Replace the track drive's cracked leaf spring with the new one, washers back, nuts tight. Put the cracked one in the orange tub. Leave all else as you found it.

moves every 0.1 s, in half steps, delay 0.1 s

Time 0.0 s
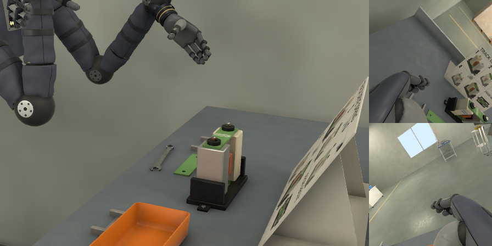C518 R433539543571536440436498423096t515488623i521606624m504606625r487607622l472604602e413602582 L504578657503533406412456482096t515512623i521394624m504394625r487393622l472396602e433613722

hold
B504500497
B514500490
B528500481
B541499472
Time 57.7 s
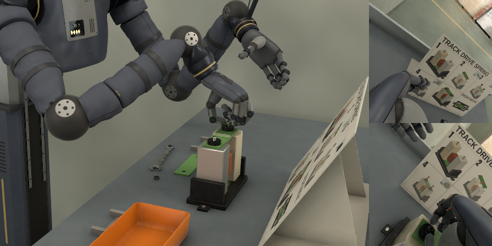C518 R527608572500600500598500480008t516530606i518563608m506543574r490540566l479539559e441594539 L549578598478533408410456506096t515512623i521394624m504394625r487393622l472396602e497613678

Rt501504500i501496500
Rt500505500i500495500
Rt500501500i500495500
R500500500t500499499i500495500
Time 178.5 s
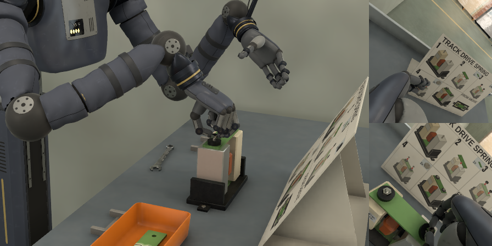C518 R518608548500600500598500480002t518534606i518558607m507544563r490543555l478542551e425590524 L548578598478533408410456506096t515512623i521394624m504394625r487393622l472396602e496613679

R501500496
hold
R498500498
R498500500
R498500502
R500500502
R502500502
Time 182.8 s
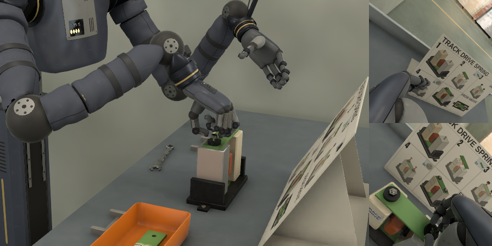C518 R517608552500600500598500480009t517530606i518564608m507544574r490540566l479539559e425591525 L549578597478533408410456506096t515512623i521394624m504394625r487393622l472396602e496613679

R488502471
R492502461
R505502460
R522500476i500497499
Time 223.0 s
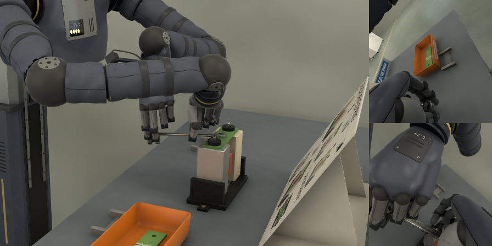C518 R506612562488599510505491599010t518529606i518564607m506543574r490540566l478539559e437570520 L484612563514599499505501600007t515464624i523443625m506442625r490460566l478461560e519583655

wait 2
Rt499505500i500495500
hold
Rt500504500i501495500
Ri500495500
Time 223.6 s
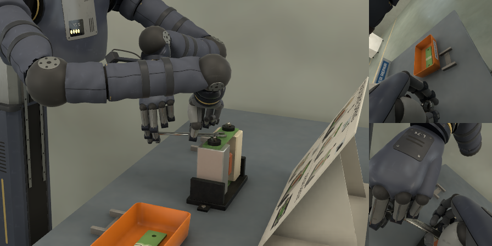C518 R506612562488599510505491599004t517532606i518561608m507543574r490540566l478539559e437570520 L484612563514599499505501600007t515464624i523443625m506442625r490460566l478461560e519583655

Rt500498500i500498500
Rt500499499i500499499m500500499
Rt500502498i500498498m500500497r500500497l500500498
Rl501500497
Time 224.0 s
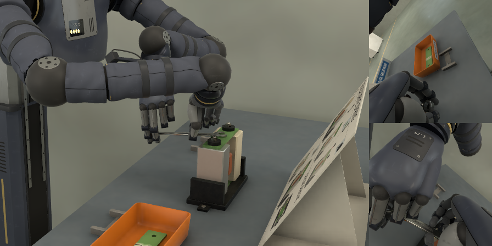C518 R506612562488599510505491599004t517532606i518558607m507543574r490540566l478539559e437570520 L484612563514599499505501600007t515464624i523443625m506442625r490460566l478461560e519583655

Rt501503499i501496499m500500497r500500497
Rm500500497r500500497l501501498
Rm500500497l500500498 L500498502
R500500500t500502499m500500497r500500497l500500498
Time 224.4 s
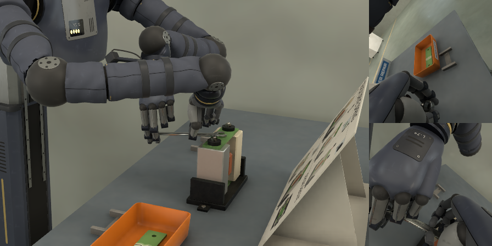C518 R506612562488599510505491599002t518534606i519558608m507544569r490540561l479540556e437570520 L484612563514599499506501600007t515464624i523443625m506442625r490460566l478461560e519583655

Rm500500497r500501497l500500498
R498494500 L498494500
R496484499m500501498l500501499 L496482499
R490476498 L488474497
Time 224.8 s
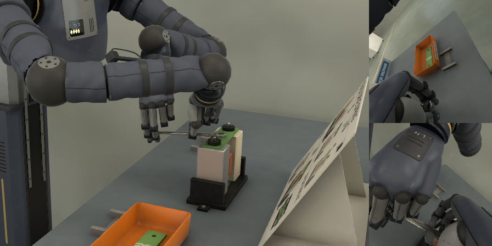C518 R506611562488599510505491599002t518534606i519558608m507544566r490541558l479540553e437570520 L484611563514599499505501600007t515464624i523443625m506442625r490460566l478461560e519583655

R480474498m500501499r500501499l500501499 L480474496
R482478498500494500500 L481480494500496500500
R491488504502484500500 L492490492500484500500
R502494509502476500500 L502496490500476500500
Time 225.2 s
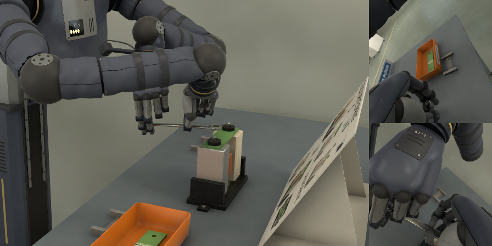C518 R503606561488599509502491600002t518534606i519558608m507545565r490542558l478541552e435569518 L481606562514599499503501600007t515464624i523443625m506442625r490460566l478461560e518581652

R508498510500474500500 L508498490500474500500e492494480
R508498510500474500500 L511498488500474500500
R507498508500474500500 L509496488500474500500
R510500512498480500500 L511500496500480500500
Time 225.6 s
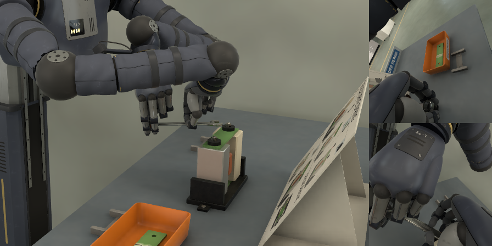C518 R504606564486599508483490598002t518534606i519558608m507545565r490542557l478541552e441568521 L483605559513599502483501599007t515464624i523443625m506442625r490460566l478461560e516580647

R514504520 L516504512
R516508522e518496512 L516510520
R511510515 L511512515500500500500
R507510506500500500500 L507512506
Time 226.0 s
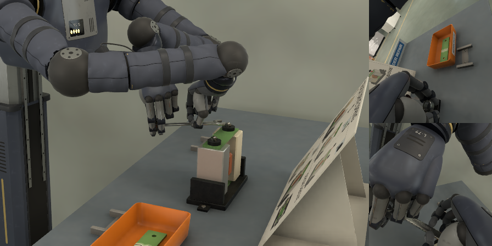C518 R507607567486599506477491597002t518534606i519558608m507545565r490542557l478541552e447567525 L486607562513599502477501597007t515464624i523443625m506442625r490460566l478461560e516581649

R504508501 L504508501
R504506501 L503506503
R503506503 L503506503
R503506505 L503506505
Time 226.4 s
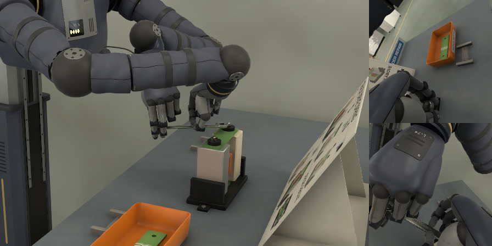C518 R508609567486599506477491597002t518534606i519558608m507545565r490542557l478541552e448567527 L487608562513599503477500597007t515464624i523443625m506442625r490460566l478461560e517582650

R501504504 L501504504
R502504502 L502502500
R504502499t499502499i501496497 L505500497
hold
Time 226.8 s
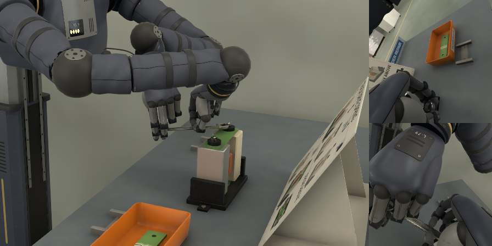C518 R508610568486599506477491597002t519534606i519558608m507545565r490542557l478541552e448568527 L487610562513599503477500597008t515465625i523442625m506442625r490460566l478461560e517583651

R503500505 L503498503
hold
R503500503 L502500502t500498500
L504500501
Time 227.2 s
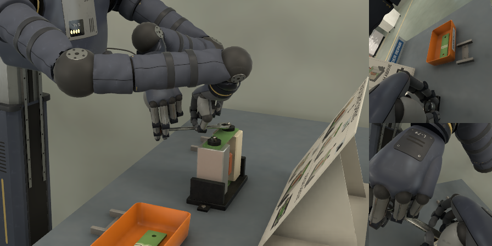C518 R509610568486599506477491597002t518534606i519558607m507545565r490542557l478541552e449568527 L488609563513599503477500597008t515465625i523442625m506442625r490460566l478461560e517583652

R503500503
L503498503
R502500502 L502498502
Lt500497499
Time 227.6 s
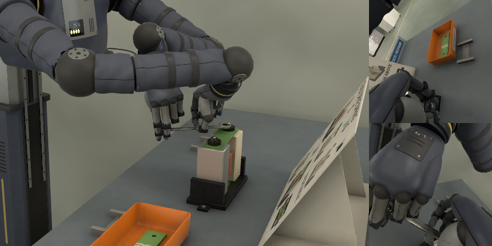C518 R510610568486599506477491597002t518534606i519558607m507545565r490542557l478541552e449568528 L488609563513599503477501597008t515465625i523442625m506442625r490460566l478461560e517583652

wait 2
R502500500500496500500 L503500497500496500500
R504500501 L505500497i501500501
R505500505500502500500 L505498505500502500500
R506500510500508500500 L505498513500508500500t500498499
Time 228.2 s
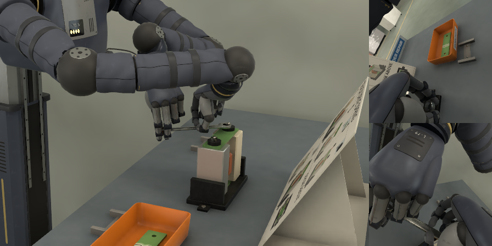C518 R510610568486599506475491596002t518534606i519558608m507545565r490542557l478541552e450567529 L489610563513599503475500597007t515464625i524442626m506442626r490460566l478461560e517583652

R506500510 L506500511
R505500505500500500500 L505500505500500500500i499500499
R505500503500496500500 L504498499
L504498499500498500500
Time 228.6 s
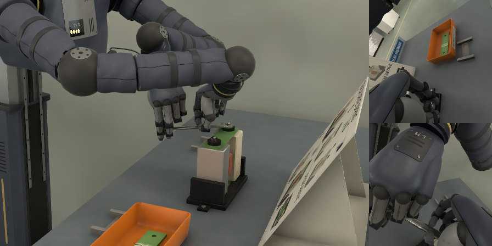C518 R511610569486599506478491597002t518534606i519558607m507545565r490542557l478541552e451568529 L490610564513599502478501598007t515464624i524442626m506442626r490460566l478461560e518583654

R503500503 L504500499500498500500
L504500501
hold
R503500503 Lt499498500
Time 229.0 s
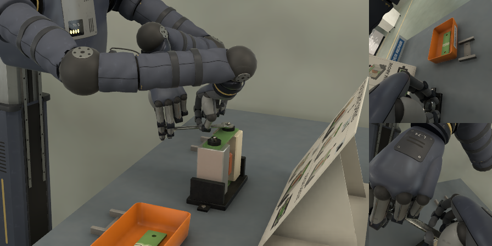C518 R511609569486599506477491597002t519534606i519558607m507545565r490542557l478541552e451567530 L490609564513599503477500597008t515464624i524442625m506442625r490460566l478461560e518583654

R502500500 Li500501500
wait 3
Li500502500
hold
hold
Lt499498499
Ri500496498 Li500502499
Rt499501500i500498499
Rt500499500i501500500
Rt500498500i500502500
Rt500497500i500503500
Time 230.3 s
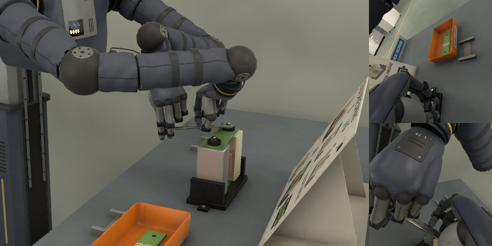C518 R511609569486599506477491597003t519533606i520558608m507545565r490542557l478541552e451567530 L491609564513599503477500597007t515464624i524443625m506442625r490460566l478461560e518583654

Rt500496501i499505500
R498500500t500497500 Li499501500
Ri499503500m500499504r500499503l500500502 Lt500499500
Rt499500500i499502500m500499506r500497503l500500503
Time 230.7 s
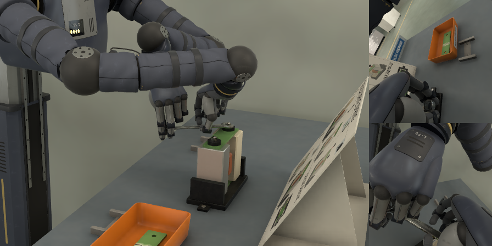C518 R511609569486599506477491597010t519529606i519563608m507545565r490542558l478541552e451567530 L491609564513599503477500597006t514464624i524443626m506442625r490460566l478461560e518583654

R499500504500508500500m500500506r500499506l501498505 L497500512500508500500i499501499
R499502512500520500500m500500505 L493500529500522500500t501499500
R498502518500528500500r500501503l500500502 L495500542500532500500
R498500520500530500500r500500502l500500502 L496500546500534500500
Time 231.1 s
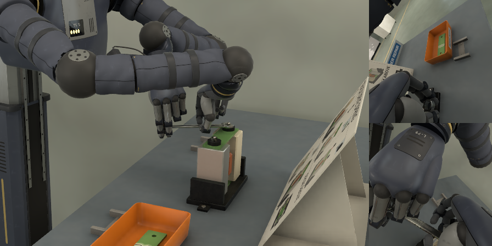C518 R511610571486599507486491599010t518529606i518564608m507544573r490540564l479539557e450568528 L490609568514599501487500599006t515463624i523442625m506442625r490460566l478461560e520583657

R500500518500530498500m500500501r500500502 L498500547500534500500t500501500i500501500
R500498516500530498500 L502500546500534500500
R500500516502532500500 L507500544500534502500
R503500515502532500500 L508500545500534502500i500502500
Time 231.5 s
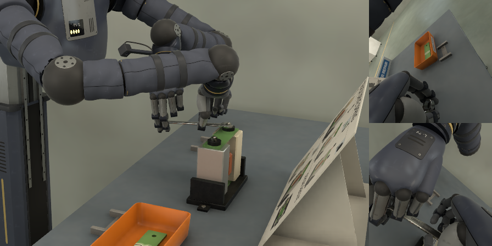C518 R511610575489599510509491599010t518529606i518564608m507544574r490540566l479539559e444571525 L490609578514599497513501599007t515464624i523441625m506442625r490460566l478461560e524581670

R502500517500530500500 L510500545500534500500
R504500517500530500500e479500485 L515500544502534500500i500502499
R504500517500530500500 L517500543502534500500
R505500513500530498500 L520500541500532500500i500502499
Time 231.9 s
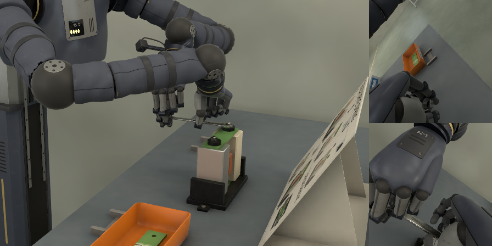C518 R512610579491599513532491594010t518529606i518564608m507544574r490540566l479539559e439572522 L492610587513599494538500592008t515464624i524441626m506442625r490460566l478461560e526578682

R507500516500532498500 L524502540500532500500
R509500516500532500500 L526502539500534500500
R509498516500532500500 L529500537502534500500i499503499
R509500514500532500500 L531500536502534502500
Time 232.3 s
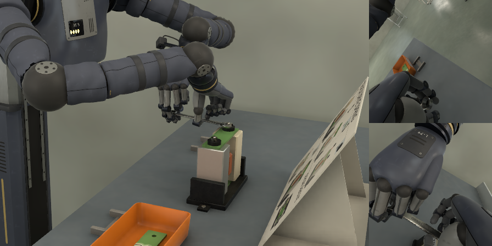C518 R514610582495599514553491584010t518529606i518564608m507544574r490540566l479539559e436573520 L496610595512599491560500580008t515464624i524441625m506441626r490460566l478461560e527575692

R511500515500532500500 L533500534500534502500
R513500515500534500500 L536502533500532500500m500502499
R513500513500534498500 L538502531500532500500i499504499
R513500513500532498500e498494498 L541500530502534500500
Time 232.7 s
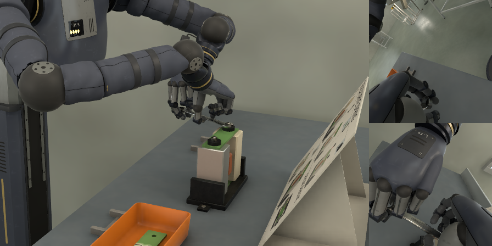C518 R516610585498599515572491568010t518529606i518564608m507544574r490540566l479539559e434573519 L503610602508599488578501563008t515464624i524441625m506441626r490460566l478461560e527573698

R514500511500532500500 L543500526502534500500
R516500510500534500500 L544500522500534498500m500503499
R516502510500534500500 L547502519500534498500
R516500510500532500500 L548500517502534500500
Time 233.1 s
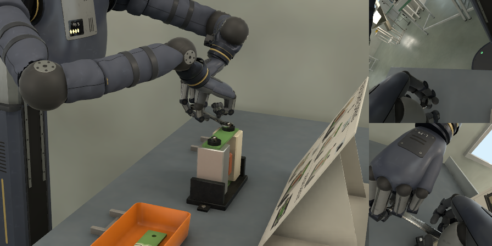C518 R520610587503599515587490549010t518529606i518564608m507544574r490540566l479539559e435572519 L511610607506599486591500541008t515464624i524441625m506441626r490460566l478461560e527571698

R517500508500532500500 L548500515502534500500i499505499
R517502506500534500500 L549500511500532500500m500504498e510486475
R515500505500526500500 L539500507500524500500
L522500503
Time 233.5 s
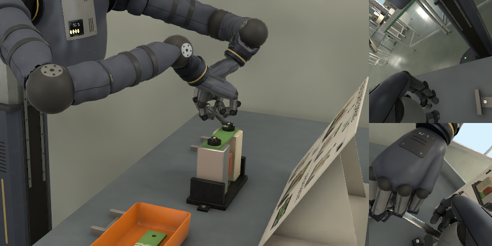C518 R523610589506599514596490526010t518529606i518564608m507544574r490540566l479539559e437574521 L519610610502599485598501518008t515464624i524441626m507441625r490460566l478461560e529569694

Lm500504499
Li498506499
Lm500505498
R500502500500498500500 L502500498502496498500m499505498
R500502500500496500500 L497500497502492498500
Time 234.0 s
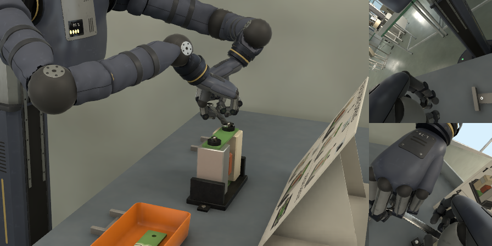C518 R523609589507599514596490524010t518529606i518564608m507544574r490540566l479539559e438575522 L520610610501599485599501515008t515464624i524441626m507442625r490460566l478461560e529569693

R498502498500494500500 L493500494500488500500i499507497
R497500497500494500500 L489500493500486500500
R498500498500496500500 L487500493500486500500i499504498
L485500493500486500500i500501499m500501500
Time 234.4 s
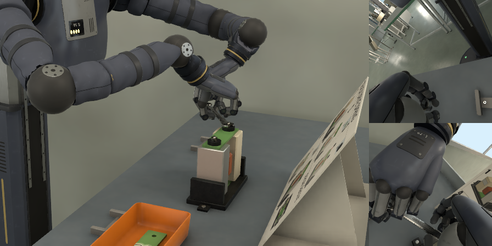C518 R523610589506599514595490528010t518529606i518564608m507544574r490540566l479539559e437575521 L518610610503599486597500523003t515464624i523446624m506445624r490460566l478461560e529569695

L489500493500490500500m500499501
L495500497i500499500m500497501
Li500498501
Li500497501
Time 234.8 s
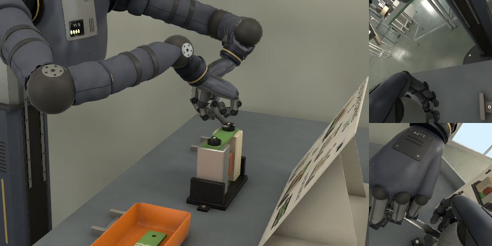C518 R523610589506599514595490528010t518529606i518564608m507544574r490540566l479539559e437575521 L516610609504599486596500528004t515464624i523446624m506444625r490460566l478461560e529570696

Li500497501
hold
L500502500
hold
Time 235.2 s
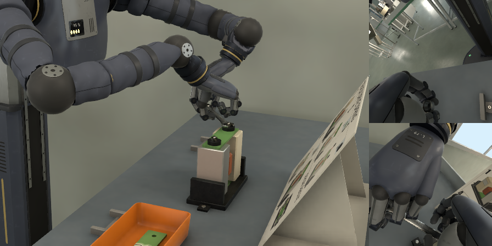C518 R523610589506599514595490528010t518529606i518564608m507544574r490540566l479539559e437575521 L516610609504599486596500528007t515464624i523443625m506443625r490460566l478461560e529570696

L500502500
Li501500500
hold
Rt500501500i500499500
Rt499505500i500495500
hold
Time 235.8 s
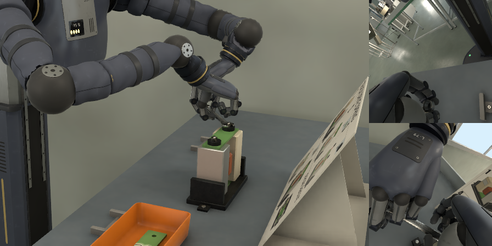C518 R523610589506599514595490528010t518529606i518564608m507544574r490540566l479539559e437575521 L516610609504599486596500528007t515464624i524443625m506443625r490460566l478461560e528570696

Rt500499500i501495500
R500500500i500495500
Ri500495500
Ri501495500
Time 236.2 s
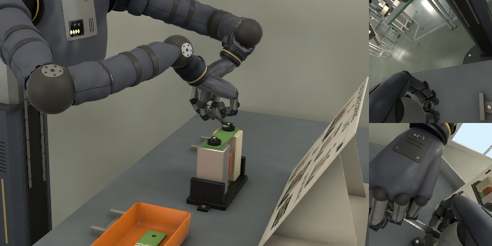C518 R523610589506599514595490528006t517530607i518558608m507544574r490540566l479539559e437575521 L516610609504599486596500528007t515465624i524443625m506443625r490460566l478461560e528570696

Ri501495500
Rt500502499i500499499
Rt500505498i500498497m500500498r500500498l500500498 Li499500500
Rm500500497r500500497
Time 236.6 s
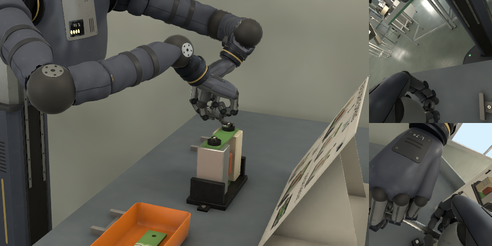C518 R523610589506599514595490528005t518529607i519554608m507544574r490540566l479539559e437575521 L516610609504599486596500528007t515465624i524442625m506443625r490460566l478461560e528570696

Ri501496498m500500497l501500497
Rm500500497r500500497
Rt500502499m500500497r500500497l501501498 Lt500499500
Rm500500497r500500497l500500498
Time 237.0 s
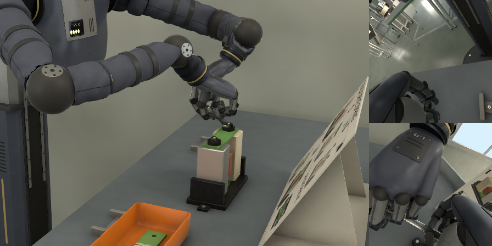C518 R523610588506599514595490528003t518532606i519556608m507544570r490540562l479539556e437575521 L516610609504599486596500528008t515465624i523442625m506443625r490460566l478461560e528570696

Li500501501
R502500500m500500497r499501498l500500498 L502498502t500498500
R505500497500502500500 L503498505500502500500
R504500499 L499498506i500501499
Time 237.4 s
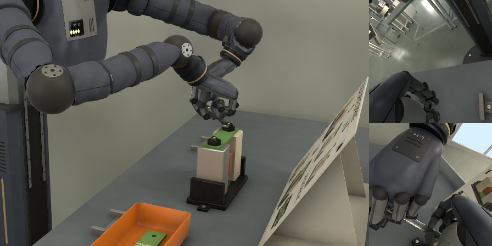C518 R523610588506599514595490528002t518532607i519556608m507544566r490541559l479540553e437575521 L516610609504599486596500528008t515465625i523442626m506443625r490460566l478461560e528570696

R500500502500500500500m500501499r500501499l500501499 L493500505500498500500
R496500507500498500500 L490500508t501497499m501500500
R495500511 L492500510
R495500511 L494498509
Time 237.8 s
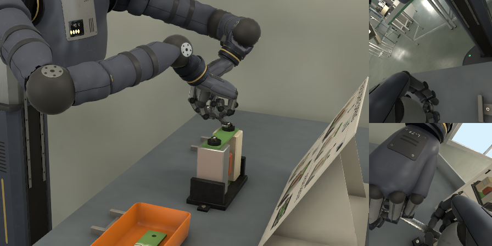C518 R522610589506599514595490528003t518532607i519556608m507545565r490542558l478541552e437575521 L515610611504599486596500528008t514465625i523443625m506442625r490460566l478461560e528570698

R498500508 Lt501496499
L500500502
R502500502
Lt501496498
R498496508 L497494505
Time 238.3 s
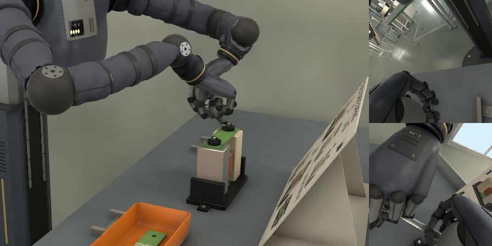C518 R522610590506599514595490528003t518532607i519556608m507545565r490542558l478541552e437575521 L515610611504599486596500528007t515465625i523443625m507442625r490460566l478461560e528570699

R495488515 L493488513
R489488512500490500500e503486497 L480488508500490500500
R483492502500476500500 L462494494500476500500
R477498491500468500500 L453498481500468500500t501499500
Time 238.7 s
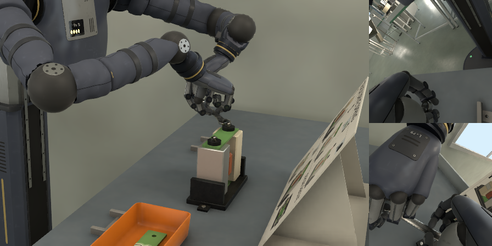C518 R520608592505599515594490534003t518532607i519556609m507545565r490542558l478541552e438574521 L512608613505599486594500534005t515462623i523443625m507442625r490460566l478461560e528569701

R478500487500464500500 L450500475502464500500t500501501
R479500485500464500500 L453500471500464500500t499502501
R481498485500464502500 L456500470500464500500
R483498486500464500500 L460500467500464502500
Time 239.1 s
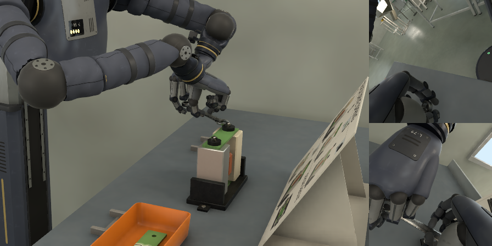C518 R515608589501599515582490557003t518532607i519556609m507545565r490542558l478541552e434571518 L502608607508599489582500557006t515463624i523443625m507442625r490460566l478461560e527570702

R484500482500464500500 L461498463498464502500e504502474
R484500480500464500500 L462500461498464500500
R486500480500464500500 L466498460500464500500
R488500479500464500500 L469500456500464500500
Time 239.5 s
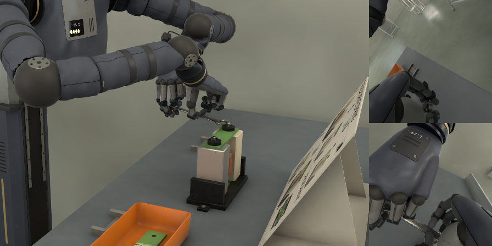C518 R511608586497599515563490577003t518532607i519556609m507545565r490542558l478541552e433570517 L493608599511599491564500577006t515464624i523443625m507442625r490460566l478461560e528571696

R488500479500464502500 L473500455500464500500
R488500479500464502500 L475500454500464500500
R491500477500464500500 L476500452500464500500
R493498478500464500500 L480500451498464500500
